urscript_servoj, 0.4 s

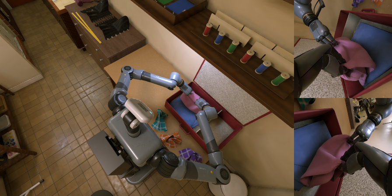R joints 50 61 -57 114 62 -40 -35, 626 -89 186, 59 -3 -80, 5 100 0, 1, tips 17 34 124, 24 53 126, 6 50 126, -14 43 56. L joints 56 57 -61 109 71 -39 -42, 632 58 181, 57 -3 -82, 4 100 -1, 0, tips 15 -33 123, 24 -50 125, 6 -50 125, -14 -43 57. Torso joints 661. Base. Camera -24 -187 1218, 30 36 -88, 77 -64 0
servoj([0.8666, 1.0675, -0.9869, 1.9816, 1.0769, -0.6909, -0.6029]) # right
rq_move(254) # right
set_thumb([0.017, 0.034, 0.124]) # right
set_index([0.024, 0.053, 0.126]) # right
set_middle([0.006, 0.050, 0.126]) # right
set_ring([-0.014, 0.043, 0.056]) # right
servoj([0.9697, 1.0035, -1.0578, 1.8946, 1.2360, -0.6759, -0.7352]) # left
rq_move(255) # left
set_thumb([0.015, -0.033, 0.123]) # left
set_index([0.024, -0.050, 0.125]) # left
set_middle([0.006, -0.050, 0.125]) # left
set_ring([-0.014, -0.043, 0.057]) # left
set_torso([0.661])
set_base([0.000, 0.000, 0.0000])

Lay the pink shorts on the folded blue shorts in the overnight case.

servoj([0.8569, 1.0724, -0.9889, 1.9901, 1.0896, -0.6919, -0.6003]) # right
rq_move(255) # right
set_thumb([0.022, 0.071, 0.107]) # right
set_index([0.022, 0.031, 0.116]) # right
set_middle([0.006, 0.032, 0.114]) # right
set_ring([-0.013, 0.043, 0.056]) # right
servoj([0.9650, 1.0066, -1.0611, 1.9047, 1.2421, -0.6879, -0.7268]) # left
set_thumb([0.021, -0.068, 0.107]) # left
set_index([0.022, -0.030, 0.115]) # left
set_middle([0.006, -0.032, 0.115]) # left
set_ring([-0.013, -0.042, 0.057]) # left
set_base([0.000, 0.000, -0.0002])
